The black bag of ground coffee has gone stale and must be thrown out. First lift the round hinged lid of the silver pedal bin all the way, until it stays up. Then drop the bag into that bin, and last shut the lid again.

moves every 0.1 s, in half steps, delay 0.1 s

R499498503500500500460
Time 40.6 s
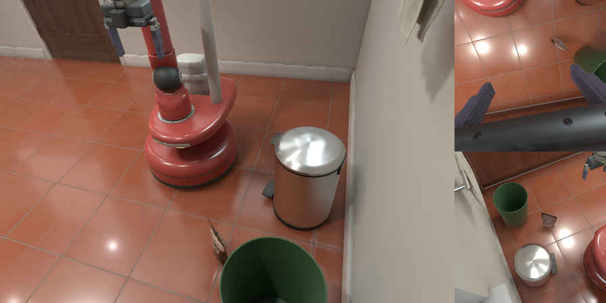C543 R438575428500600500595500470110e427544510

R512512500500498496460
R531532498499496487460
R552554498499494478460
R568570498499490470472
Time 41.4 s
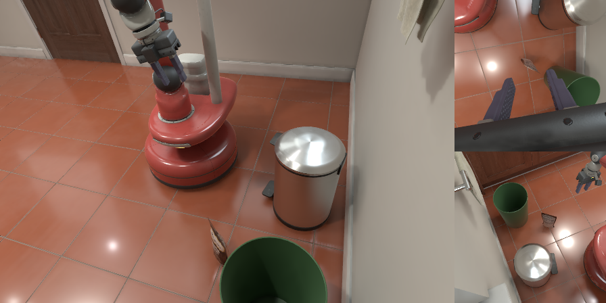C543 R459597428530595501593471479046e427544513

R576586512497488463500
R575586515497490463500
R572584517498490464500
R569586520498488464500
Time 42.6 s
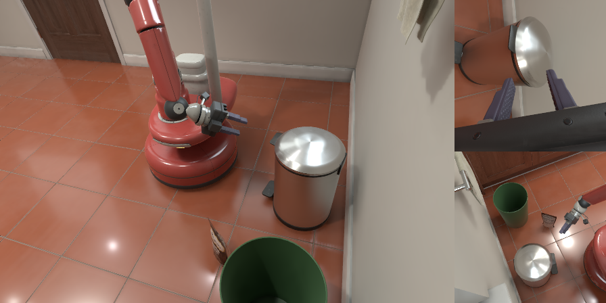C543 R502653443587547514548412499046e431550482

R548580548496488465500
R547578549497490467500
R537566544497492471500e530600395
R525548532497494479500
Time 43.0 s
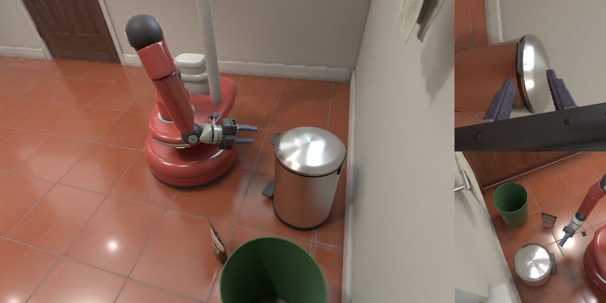C543 R513671453595525520524403503046e436569453

R514526520497496488500
R505510509
hold
hold
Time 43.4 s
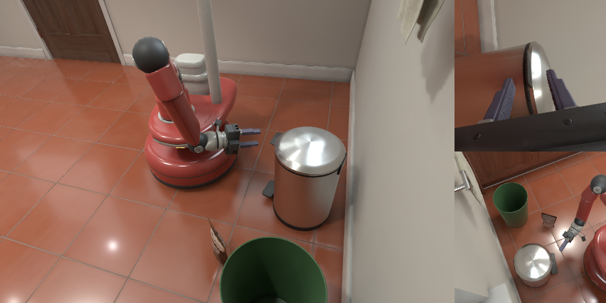C543 R515676457596517522517401504046e439581443

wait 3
R499496503
hold
hold
R504500500
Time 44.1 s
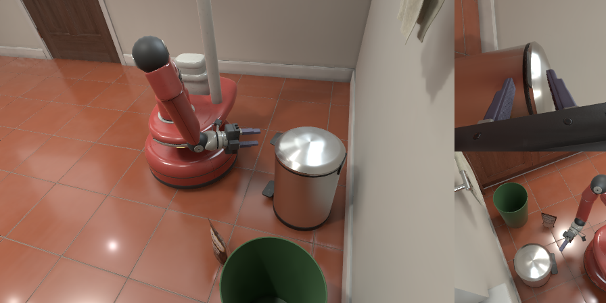C543 R515676457596517522517402504046e439580443

R526506501
R550512506
R559512510
R555508512
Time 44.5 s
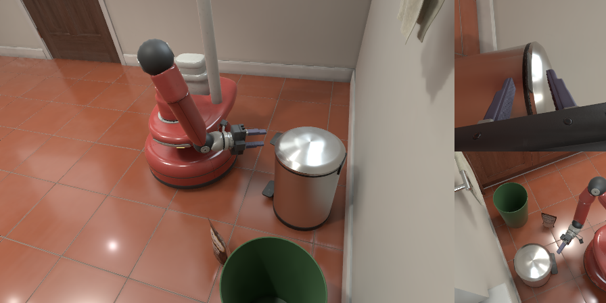C543 R522677458596517523517402504046e443582442

R542498508
R527486507
R514464501506502503500
R508446498512504505500
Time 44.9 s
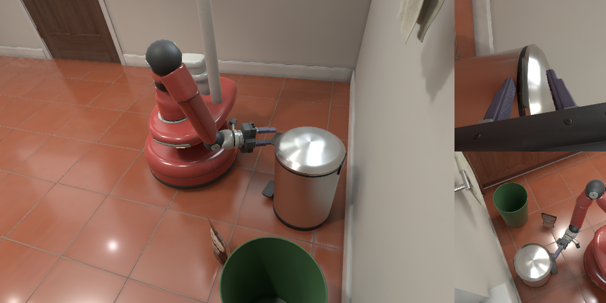C543 R531676459596518523517402504046e448583443

R508424493518506508500
R515408489525510511500
R522398483526512513500
R529398479526512513500
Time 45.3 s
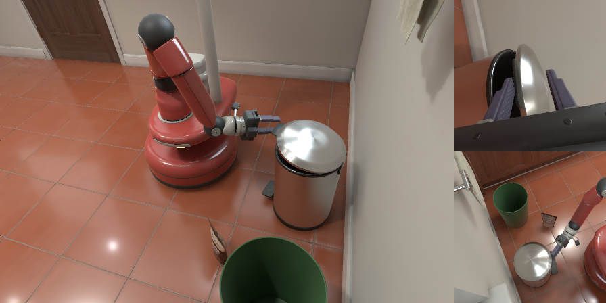C543 R533660457596521520524404487047e444569454

R538400474524514514500
R545404470524516514500
R552410466523516517500
R559416462523518517500
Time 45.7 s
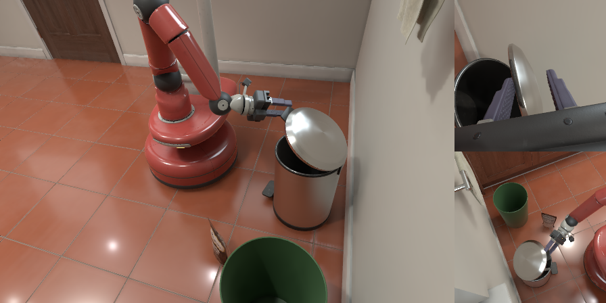C543 R543637450594530514533412466047e440554476

R564422459521518516500
R567428457519518517500
R572436452517520518500
R577444449515520519500
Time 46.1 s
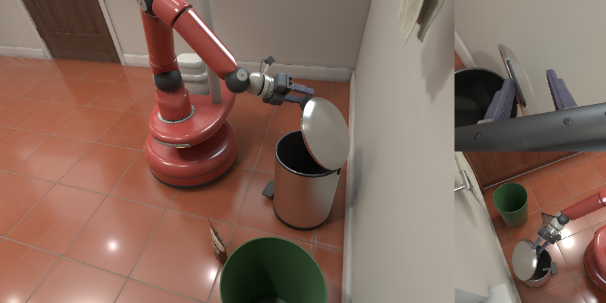C543 R556624442591540508538421451047e442552480

R580452447514518520500
R585460447513518518500
R586470446511518519500
R585478444509518520500
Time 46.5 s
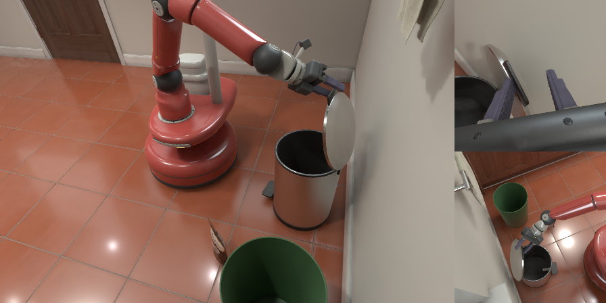C543 R573615431585552501542433439046e452556478

R579486448506516519500
R567492457505514518500
R551496468503510514500
R535498477502506508500
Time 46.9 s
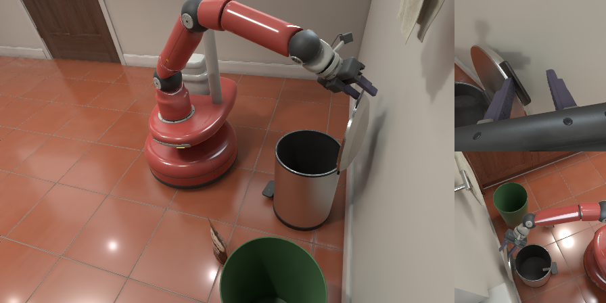C543 R589613421576564496545443432046e472567475

R516498488
R503498498500502500500
hold
hold
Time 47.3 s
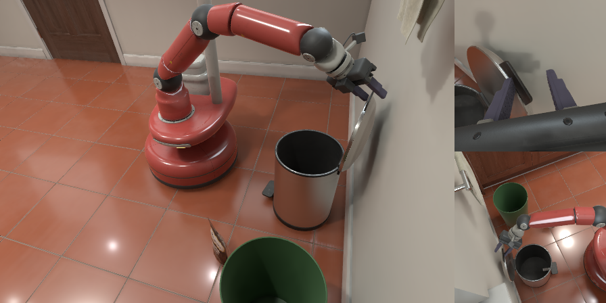C543 R593613419575566495545444430046e479572474

R478480501
R453464502498498501500
R422462496494490506500
R402484489492480514500
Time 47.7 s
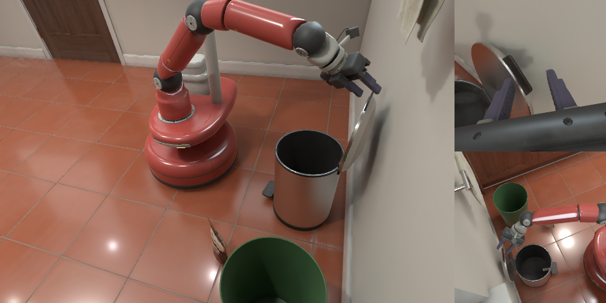C543 R586608419574567495546444432046e475569475

R396516484491474517500
R402546478491472517514
R407568475489472518500
R411574477489472518500e481500483
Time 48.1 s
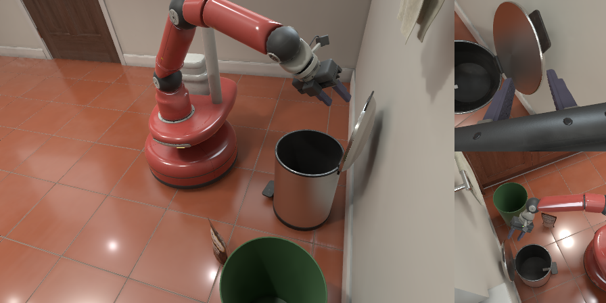C543 R565614414566575503564446445055e464563474

R412576479489472518500
R414576478488472516500
R414578475488472516500
R415578477489472518500
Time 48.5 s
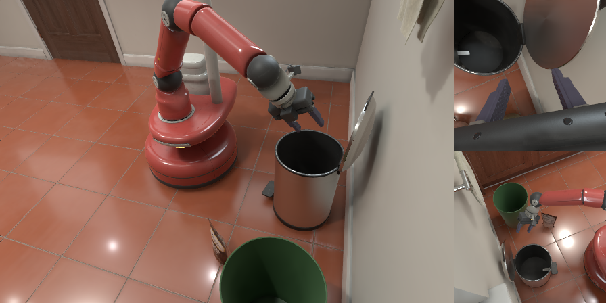C543 R547630409556582509579450465060e459563470

R415578477489474518500
R414576475488474519500
R414578475488474519500
R414578475489472518500
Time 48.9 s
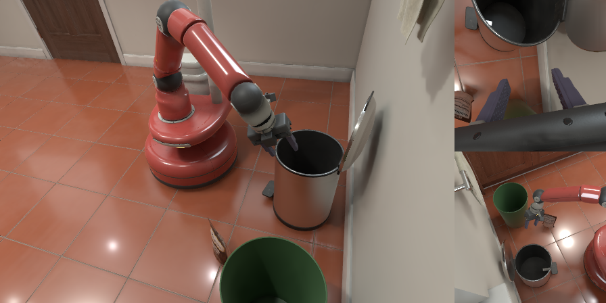C543 R529647403543590512590459486060e456565465

R416576474488472516500
R416576474488474516500
R416576474489474518500
R413578474489474518500
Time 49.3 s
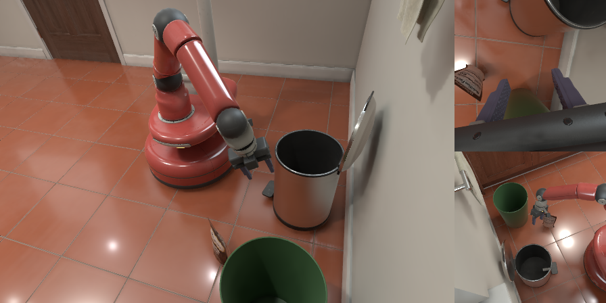C543 R511664398529595511595470507060e454568459

R413578474488472516500
R416576474488472516500
R418574473488474519500
R415576473488474519500
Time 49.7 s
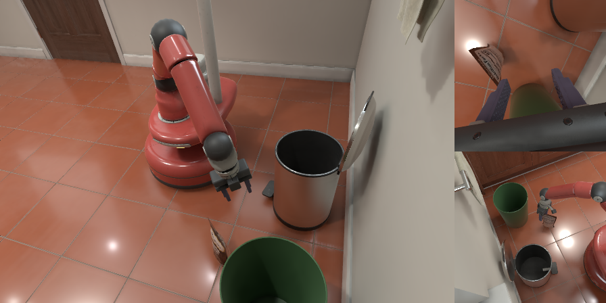C543 R493681392515598508594483529060e452573453

R418572473488474516500
R423568475490476515500
R438554480491480512500
R457536485493486508500
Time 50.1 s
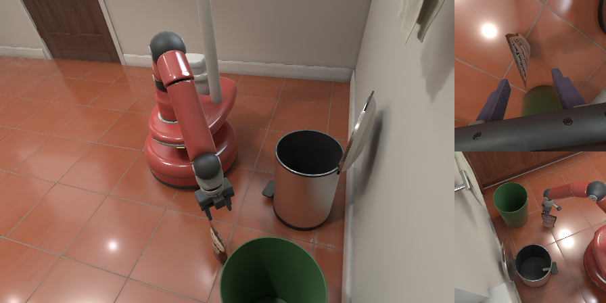C543 R476697386503600502588496547060e451579447

R478516494
hold
R500498500498500501500
hold
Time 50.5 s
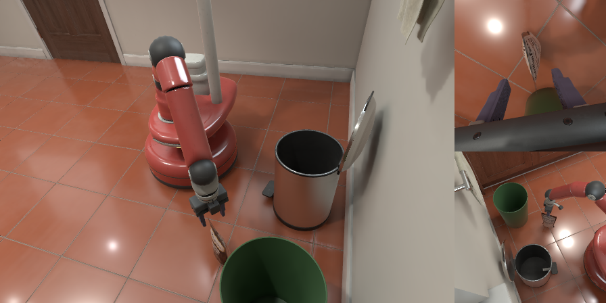C543 R472700385500600500586500551060e450582445

R500502500
R500524500
R499552498
R499572498
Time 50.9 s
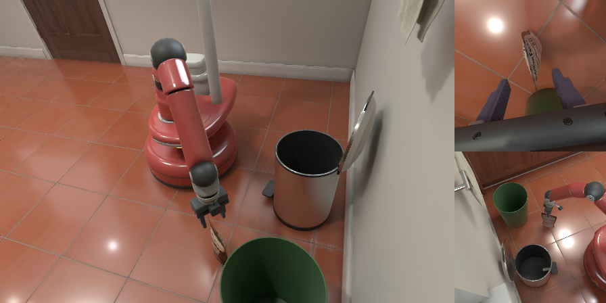C543 R472704384500600500586500551060e451583444

R499576498
R500566500
R500548500
R500524500
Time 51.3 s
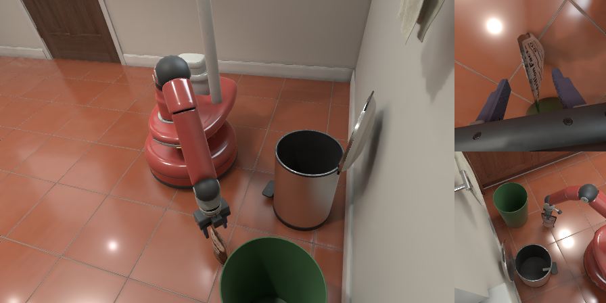C543 R472719384500600500586500551060e453593438

hold
hold
R500496500500498500460
R500498500500498500460
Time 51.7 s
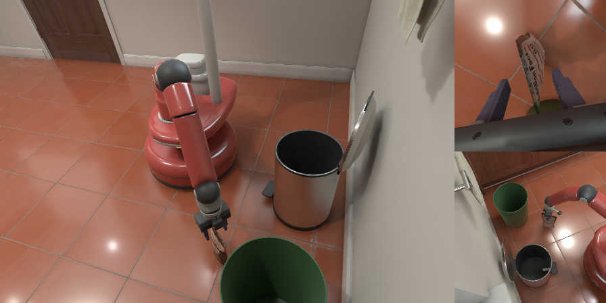C543 R472721384500600500586500551054e453595437

R500498500500500500460
R498498501500502500461
hold
hold
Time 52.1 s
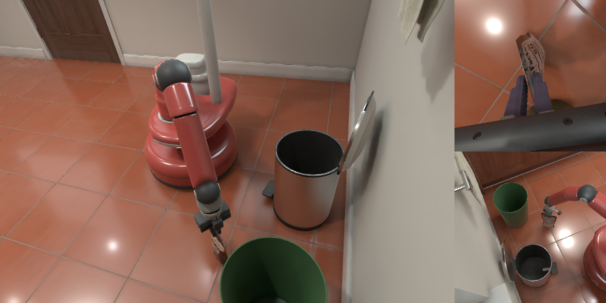C543 R472721384500600500586500551004e453595437

hold
R500498500
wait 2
R501470502
R505442504e504464523
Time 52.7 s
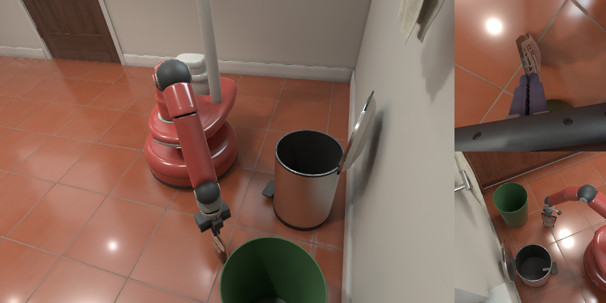C543 R472721384500600500586500551002e453595437

R514412508499504498500e508446537
R526398517499508498500e510438545
R540392525500512500500
R548398532500516500500
